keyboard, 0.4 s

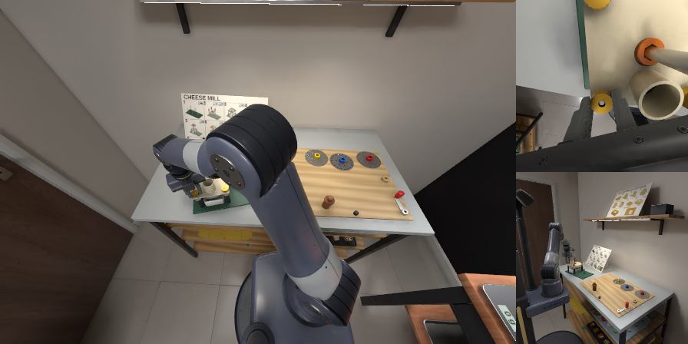R -238 559 341, 1 100 0, 90 -1 44, 27. Base. Camera 679, 0 78 62, 100 0 0

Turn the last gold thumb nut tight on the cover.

> i1 e47 x10
